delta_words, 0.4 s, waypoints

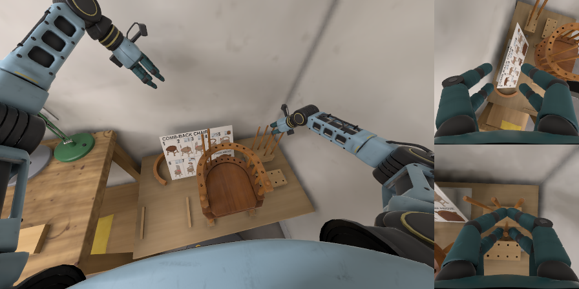R 313 582 516, -13 88 46, 97 0 26, 0, tips 19 -5 131, 19 7 131, -19 10 131, -19 -12 131. L -222 280 493, 42 88 23, 49 0 -87, 42, tips 18 29 131, 19 -29 131, -19 -29 131, -19 29 131. Base. Head -8 54. Camera 896, 0 81 58, 100 0 0

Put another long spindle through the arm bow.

R up 52 tipaway 0t500504499i500496498m500495498r500506498 L right 0 tipaway 0 open 1t500501500i500500500m500499500r500500500 B500500500
